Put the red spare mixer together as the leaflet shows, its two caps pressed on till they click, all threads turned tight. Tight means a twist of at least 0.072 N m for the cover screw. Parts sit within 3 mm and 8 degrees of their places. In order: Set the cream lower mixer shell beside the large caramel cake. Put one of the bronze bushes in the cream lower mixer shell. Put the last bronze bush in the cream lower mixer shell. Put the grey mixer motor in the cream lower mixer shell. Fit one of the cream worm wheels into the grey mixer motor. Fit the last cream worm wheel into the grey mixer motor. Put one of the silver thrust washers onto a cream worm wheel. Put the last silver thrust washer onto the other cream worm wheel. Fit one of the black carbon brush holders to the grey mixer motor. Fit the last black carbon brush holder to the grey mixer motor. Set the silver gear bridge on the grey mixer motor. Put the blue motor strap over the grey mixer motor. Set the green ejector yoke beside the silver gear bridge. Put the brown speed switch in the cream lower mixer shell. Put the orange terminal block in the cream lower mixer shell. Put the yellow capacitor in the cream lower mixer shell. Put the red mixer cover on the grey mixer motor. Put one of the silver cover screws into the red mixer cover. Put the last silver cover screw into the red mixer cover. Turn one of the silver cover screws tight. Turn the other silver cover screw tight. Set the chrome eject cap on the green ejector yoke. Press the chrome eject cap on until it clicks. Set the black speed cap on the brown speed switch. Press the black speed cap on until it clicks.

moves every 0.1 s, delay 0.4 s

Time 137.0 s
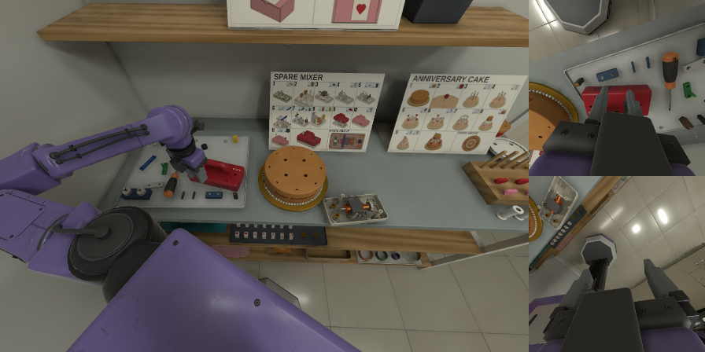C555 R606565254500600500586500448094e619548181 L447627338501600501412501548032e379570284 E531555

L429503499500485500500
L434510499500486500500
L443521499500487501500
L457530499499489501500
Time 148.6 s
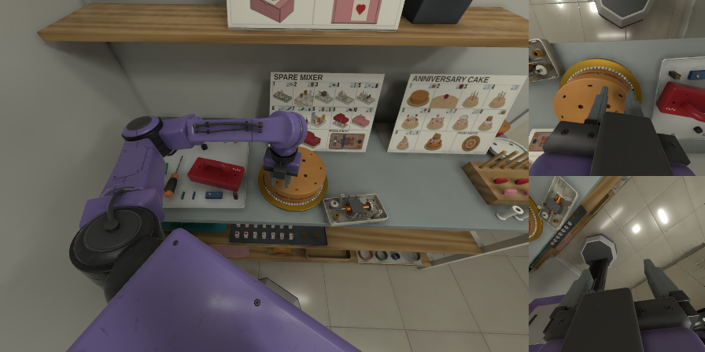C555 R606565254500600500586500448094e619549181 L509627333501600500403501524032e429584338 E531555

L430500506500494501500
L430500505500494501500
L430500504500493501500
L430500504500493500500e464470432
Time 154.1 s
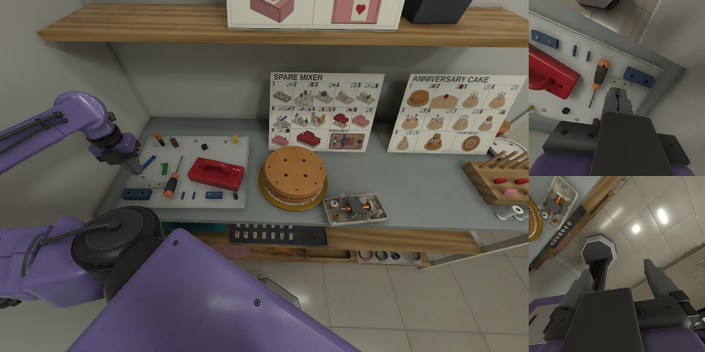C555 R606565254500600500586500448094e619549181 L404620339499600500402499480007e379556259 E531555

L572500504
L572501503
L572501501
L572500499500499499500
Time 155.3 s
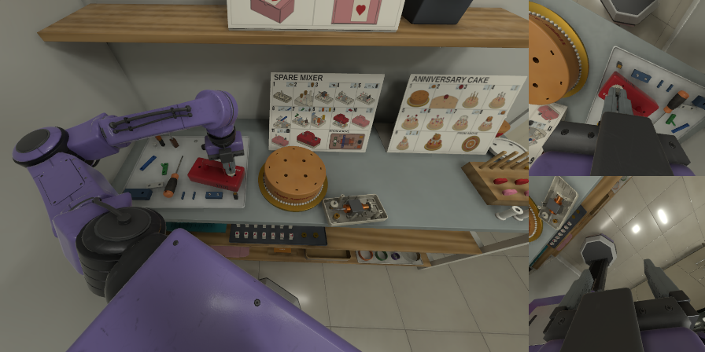C555 R606566254500600500586500448094e619549181 L476620340500600499402500479007e396576318 E531555

L569500478500499499500
L569500478
L569500478e572501510
L569499478e572500504
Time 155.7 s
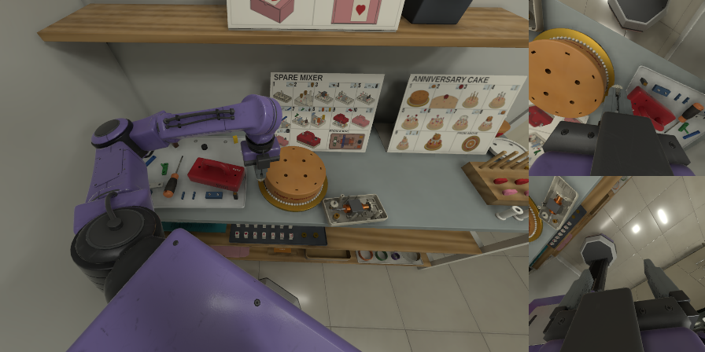C555 R606566254500600500586500448094e619549181 L497620335499600500402499478007e418582334 E531555

L568500478e571500498
L568500477500499499500e570500492
L567502478e566501487
L562511480e559507483
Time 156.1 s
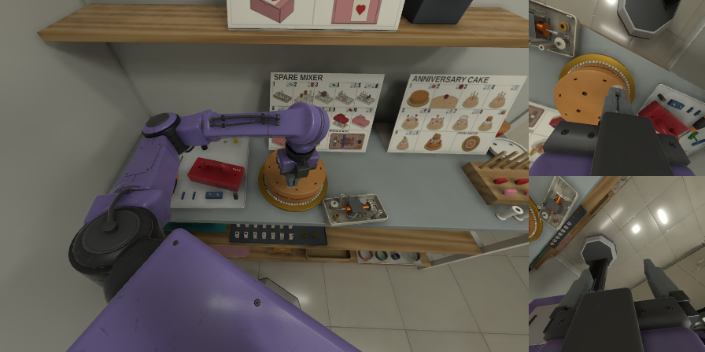C555 R606566254500600500586500448094e619549181 L523620327499600500403499477007e443583340 E531555

L553521483e549513481
L537528488e531519484
L521529494e515520489
L508521498e505516494
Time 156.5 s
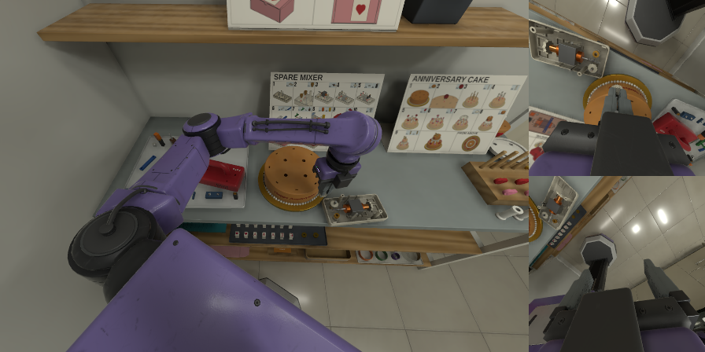C555 R606566254500600500586500448094e619549181 L546620320499600500403499477007e467583339 E531555

hold
L500504500
hold
hold
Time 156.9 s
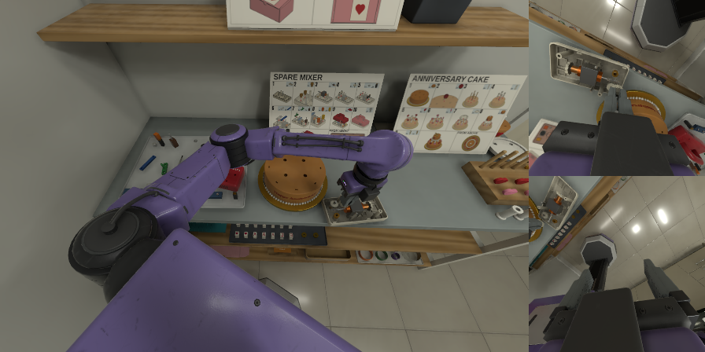C555 R606565254500600500586500448094e619549181 L560627315499600501403499477007e480587333 E531555

hold
L499508502
L499516503
L499522502
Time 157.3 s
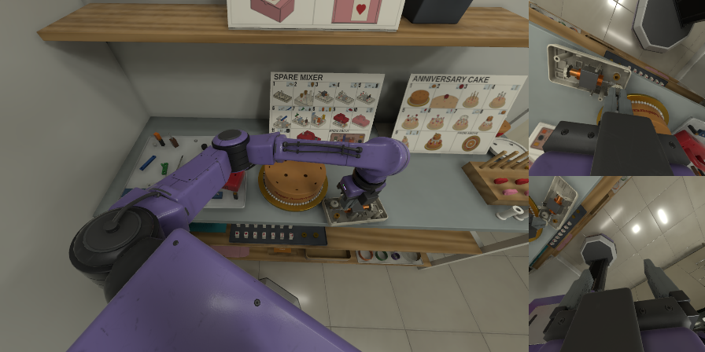C555 R606565254500600500586500448094e619549181 L561630315500600500403500477007e480590333 E531555

L500524501e497517496
L500521500
L500517500
L500511499
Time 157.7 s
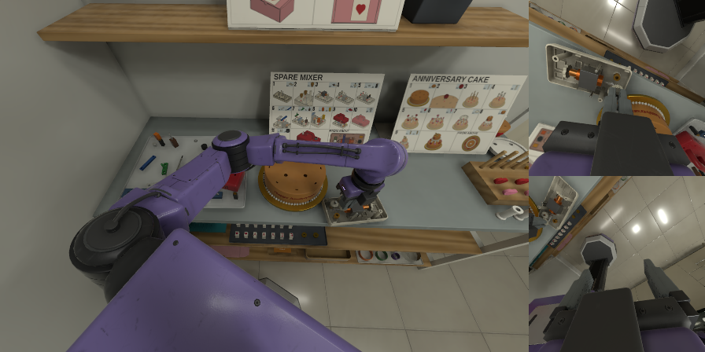C555 R606565254500600500586500448094e619549181 L561632316500600500403500477007e480591333 E531555

L500508498
L501506498
L501505498
L500504499
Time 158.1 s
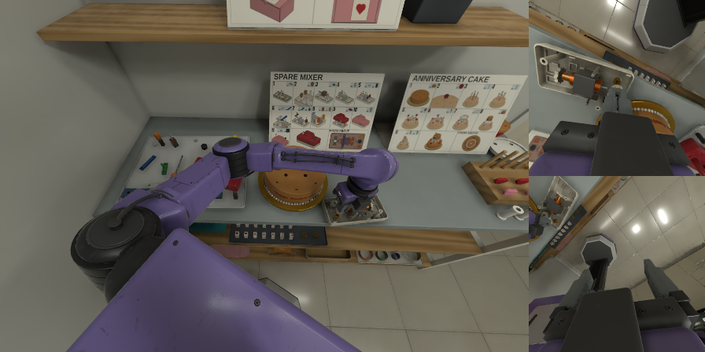C555 R606565254500600500586500448094e619548181 L561639316500600500403500477007e479595331 E531555

L500503499
hold
L500501500
hold
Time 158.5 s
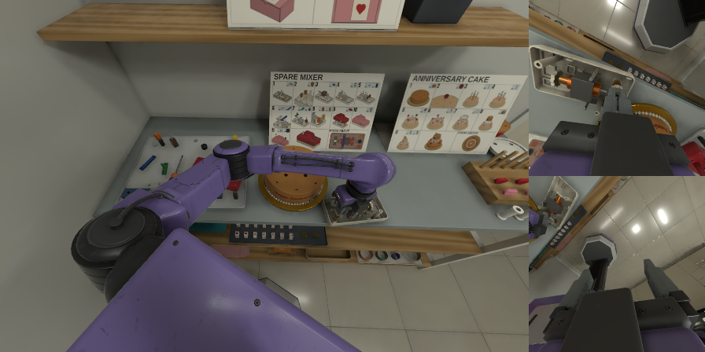C555 R606565254500600500586500448094e619548181 L561642315500600500403500477007e479597331 E531555

hold
L500502500
L500505500
L499507500
L499507500
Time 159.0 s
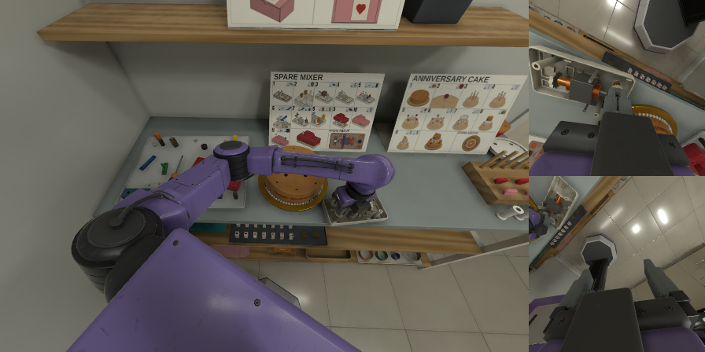C555 R606565254500600500586500448094e619548181 L561643315500600500403500477007e479597331 E531555

L499507500e499507497
L500507500
L500505500
hold
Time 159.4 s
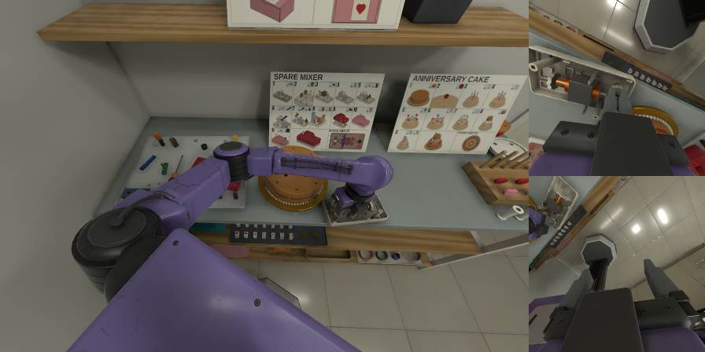C555 R606565254500600500586500448094e619548181 L561644315500600500403500476007e479598331 E531555

hold
hold
L500500500500499500510
L500500500500499500505
